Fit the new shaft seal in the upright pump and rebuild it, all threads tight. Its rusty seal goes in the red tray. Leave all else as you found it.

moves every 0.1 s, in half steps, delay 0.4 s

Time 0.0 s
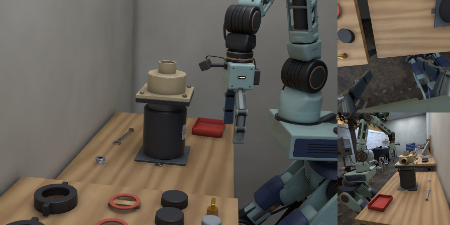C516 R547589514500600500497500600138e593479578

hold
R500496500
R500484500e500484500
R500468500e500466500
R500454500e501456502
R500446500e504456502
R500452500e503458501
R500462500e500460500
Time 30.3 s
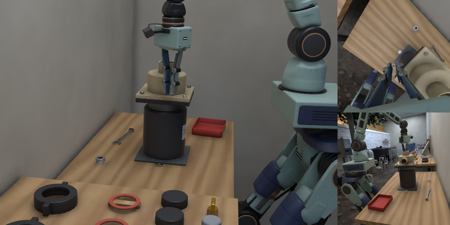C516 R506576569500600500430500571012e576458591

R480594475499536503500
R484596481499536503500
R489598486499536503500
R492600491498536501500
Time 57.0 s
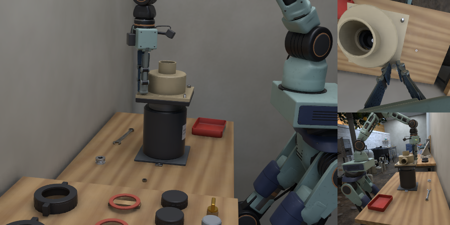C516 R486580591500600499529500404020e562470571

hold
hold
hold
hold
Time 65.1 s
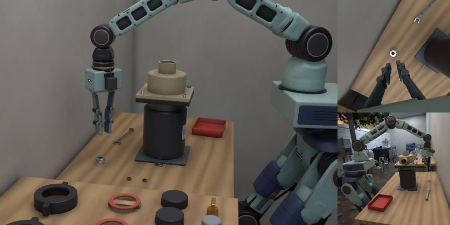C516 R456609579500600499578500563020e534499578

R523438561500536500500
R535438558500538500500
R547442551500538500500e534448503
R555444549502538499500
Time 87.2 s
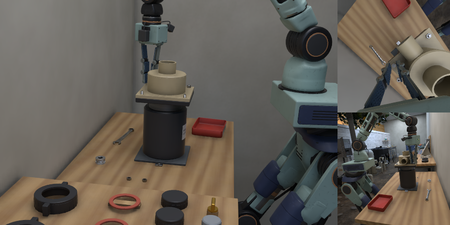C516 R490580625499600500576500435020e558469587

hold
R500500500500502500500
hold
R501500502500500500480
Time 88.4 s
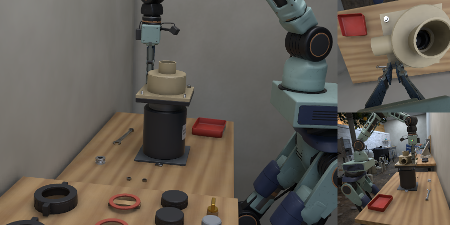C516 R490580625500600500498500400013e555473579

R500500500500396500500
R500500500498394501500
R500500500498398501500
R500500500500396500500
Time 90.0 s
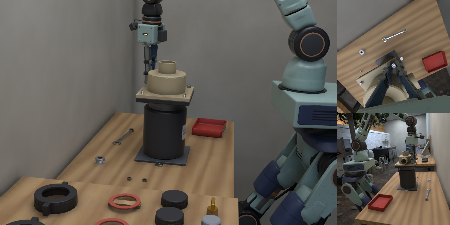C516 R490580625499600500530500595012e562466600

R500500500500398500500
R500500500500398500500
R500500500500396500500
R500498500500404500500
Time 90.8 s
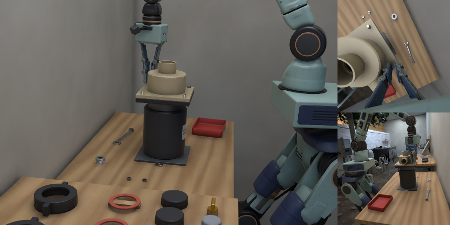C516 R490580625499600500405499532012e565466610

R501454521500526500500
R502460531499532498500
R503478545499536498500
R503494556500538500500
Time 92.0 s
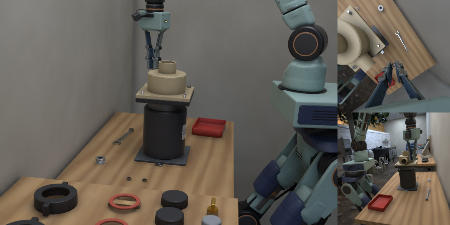C516 R492572648500600500417501556012e566467617

R543570525503536501500
R549568508502536499500
R554564489502536499500
R559562474500536500500
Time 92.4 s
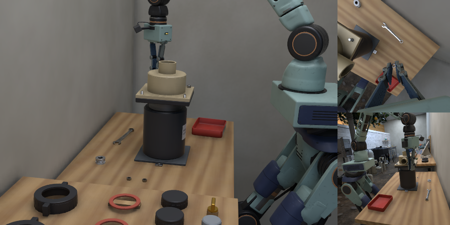C516 R496585662500600499437501577012e562472623

R561556461500538500500
R558550456500536500500
R557552454500536500500e492498479
R557554454500536500500
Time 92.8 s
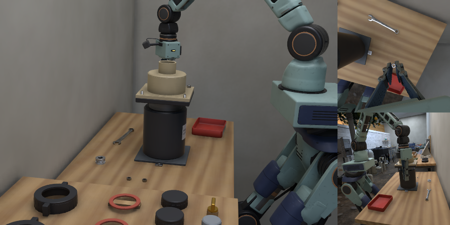C516 R506600664500600500460500592012e560473625

R555558455499538498500
R550560458499536498500
R546564463500534500500
R540566466500534500500
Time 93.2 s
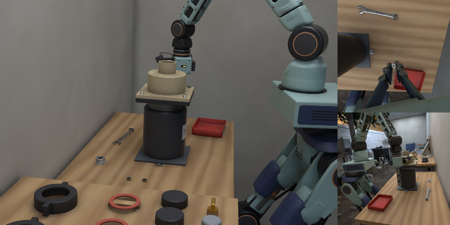C516 R518612655499600500487500599012e560472621

R525556480500528500500
R513546490500522500500
R507534496500514500500
R501522497500506500500
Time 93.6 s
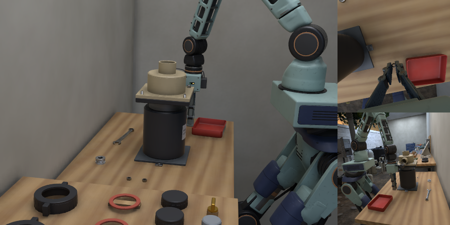C516 R530626646500600500515500599012e556476621

R499512498
hold
hold
R500504500498500501510
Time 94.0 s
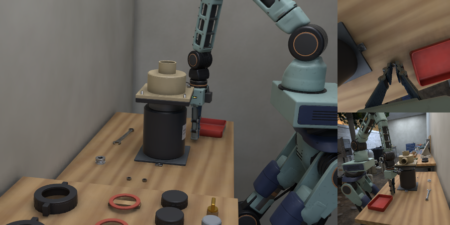C516 R533636643500600500531500595012e551482625

R500504500498500501508
hold
hold
R500496500
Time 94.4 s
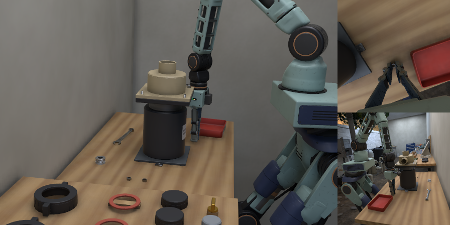C516 R533637643500600500532500595012e550483625

R500486500500502500500
R500476500500506500500
R500468500500514500500
R498460501500522500500
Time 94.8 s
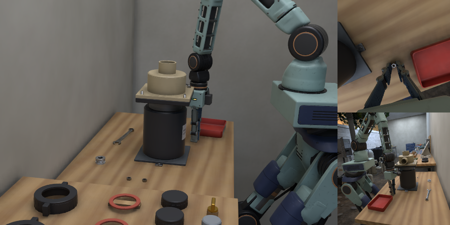C516 R533637643499600500532500595020e551483626

R499450498500530500500
R499442498500534500500
R499440498499536498500
R499440498499536498500
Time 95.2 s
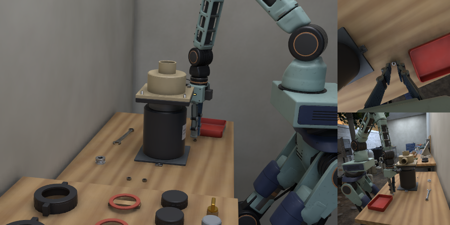C516 R533632643499600500539501592020e553479623

R499440498502536499500
R499440498502536499500
R498440497500538500500
R498442497500536500500
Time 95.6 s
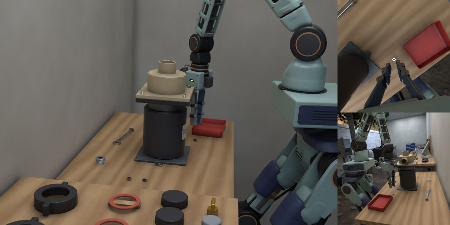C516 R533619642499600499561501579020e558471614

R498442497499534498500
R497442495499536498500
R497442495500536500500
R496442493500536500500
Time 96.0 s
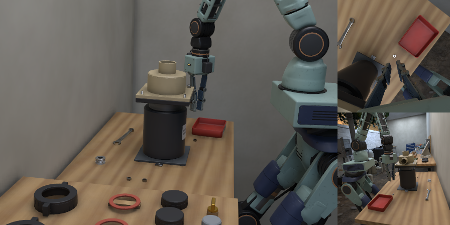C516 R533606642499600500581501559020e565464604

R497442490499536498500
R494442490499536498500
R493444488500536500500
R492446484502536499500
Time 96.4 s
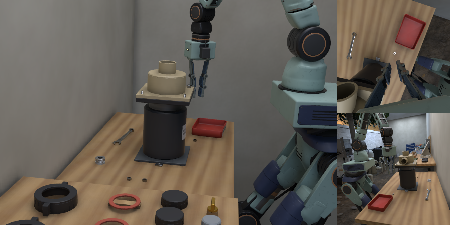C516 R532593641499600500594501535020e574459598

R491446477502536499500
R489456474500538500500
R489470474499538498500
R486482469499536498500
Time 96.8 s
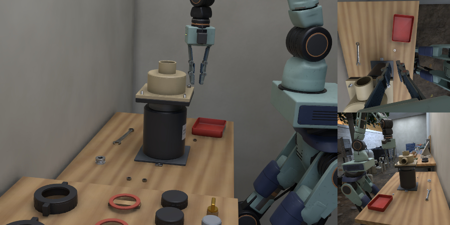C516 R531580638499600500600501508020e583455595

R484490461500536500500
R482498455500536500500
R482504455498536501500
R485510463498534501500
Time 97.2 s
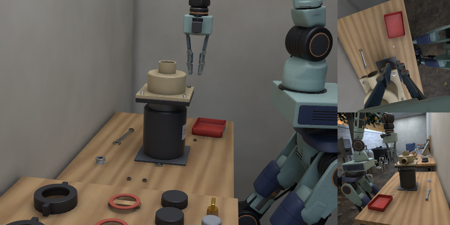C516 R529571632500600500598500480020e590453593

R490514476500534500500e485506479
R495514487500530500500
R496512493500522500500
R500508500500514500500
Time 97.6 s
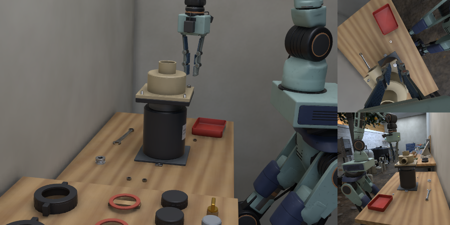C516 R525571623500600500589500455020e591453591

hold
hold
R500500500
hold
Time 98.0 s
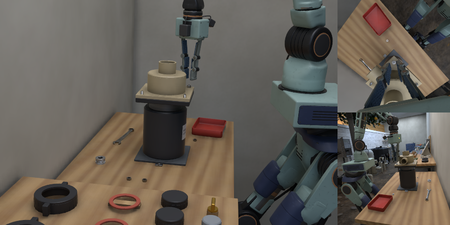C516 R523574620500600500579500438020e588454587

R500506500
R500518500498498501500
R500526500
R500524500
R502518499
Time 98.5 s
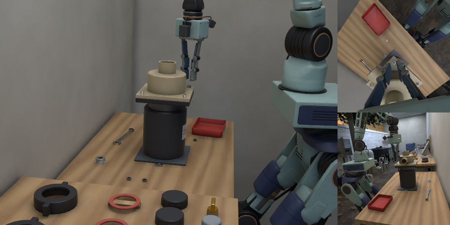C516 R523574620500600500578500437020e588454587

R500514500
R501512502
R500506500
hold
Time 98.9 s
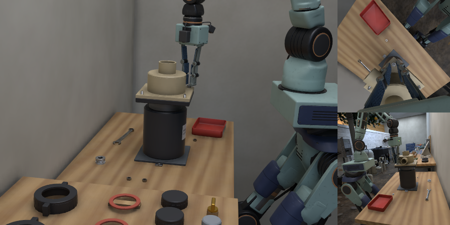C516 R523579620500600499578500438020e584455586

hold
R500500500500500500480
hold
hold
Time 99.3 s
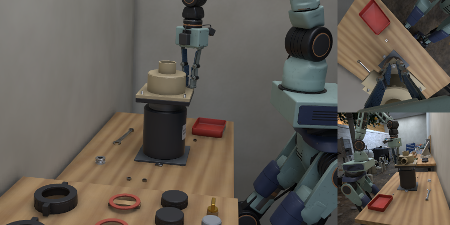C516 R524581620500600499578500438020e583456586

hold
hold
hold
R500500500500476500500
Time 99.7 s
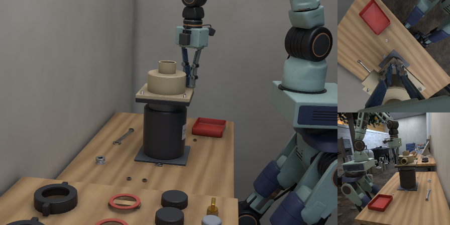C516 R524581620500600499578500438013e583456586

R500500500500434500500
R500500500500404500500
R500500500500394500500
R500500500500394500500
R500500500500394500500
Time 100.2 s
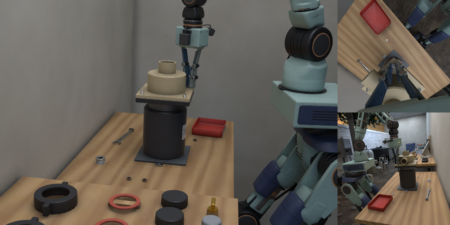C516 R524581620500600500582500443012e583456586

R500500500500396500500
R502500499500394500500
R502500499500394500500
R502500499500396500500
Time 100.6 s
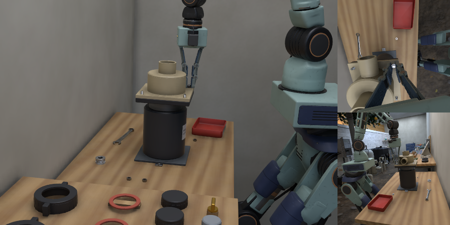C516 R524581620500600500599500515012e584455590

R502500499500394500500
R502500499500392500500
R502500499500392500500
R502500499500394500500
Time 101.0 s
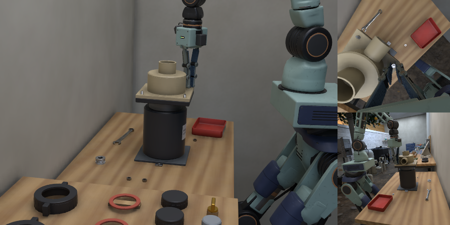C516 R523581620500600500560500580012e585455593

R501500502500396500500
R501500502500394500500
R501500502500394500500
R501500502500394500500
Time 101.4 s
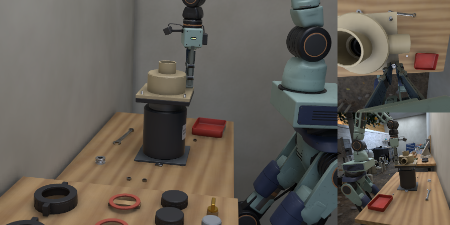C516 R523581620499600500483500599012e586454595

R501500502500394500500
R501500502500396500500
R501500502501394502500
R500500500501396502500
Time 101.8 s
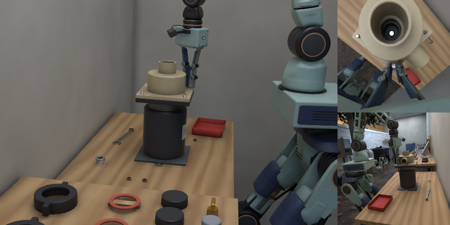C516 R523581620499600500418500558012e587454597

R500500500500416500510
R500500500500460500508
hold
hold
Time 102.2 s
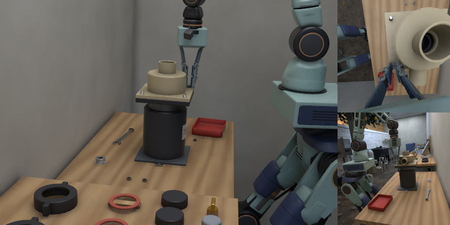C516 R524581620499600499401499483012e588454599

R498500501500524500500
R498500501500566500500
R500500500500598500500e496500486
R500500500500606500500
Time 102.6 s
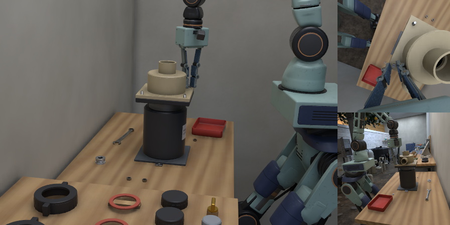C516 R524581620499600499415499448020e588454600

R500500500500606500500
R501500502500606500500
R500500500499608498500
R499500498499608498500
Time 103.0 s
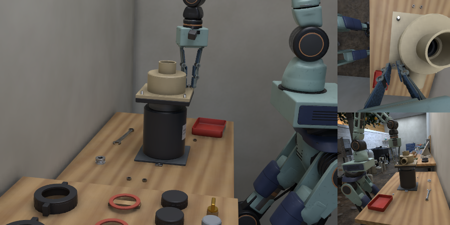C516 R524581620499600500401499488020e587454599

R500500500500610500500
R500500500500608500500
R500500500500608500500
R500500500500606500500
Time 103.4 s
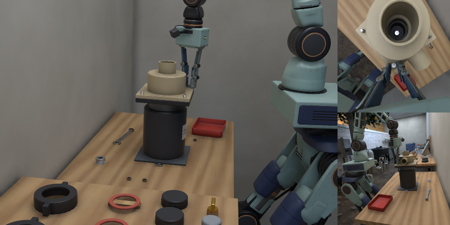C516 R524581620499600500422500562020e587454597

R500500500500606500500
R500500500500608500500
R500500500500606500500
R500500500500608500500
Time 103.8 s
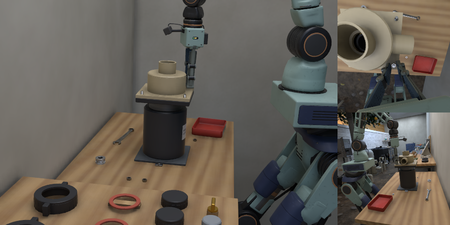C516 R523581620499600500492500600020e586454595

R500500500498606501500e492502484
R500500500498608501500
R502500499500606500500
R500500500499608498500
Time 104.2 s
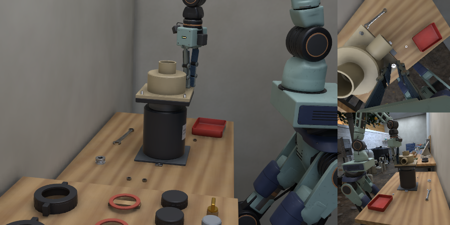C516 R524581620499600500567500575020e586454593

R500500500499608498500
R500500500500608500500
R500500500500608500500
R500500500500606500500
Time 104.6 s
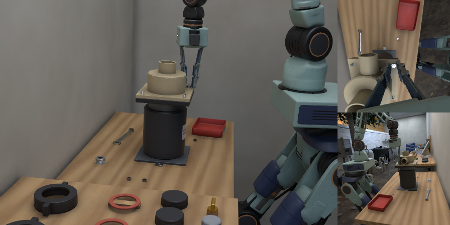C516 R524581620499600500600501504020e585455590

R498500501500608500500
R500500500500608500500e488510465
R500500500500582500500
R499500498500538500500
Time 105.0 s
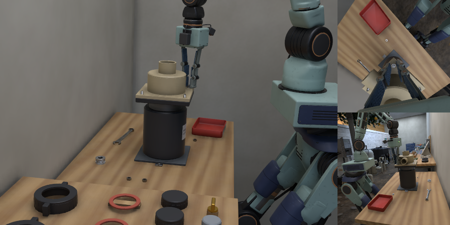C516 R524581620499600499572500431020e583456586

hold
R501500502500500500500
hold
R500500500500500500480
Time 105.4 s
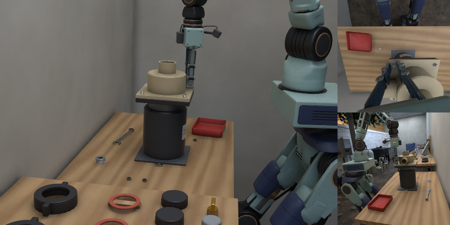C516 R523581620499600500507500400020e581457580

hold
hold
hold
hold
hold
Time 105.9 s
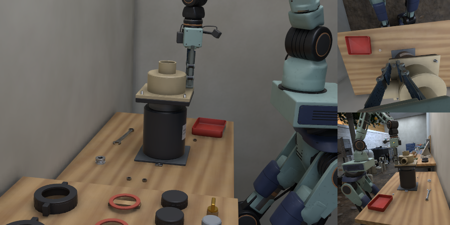C516 R524581620499600499502499400018e581457580

R500500500500476500500
R500500500500432500500
R500500500500404500500
R500500500500394500500
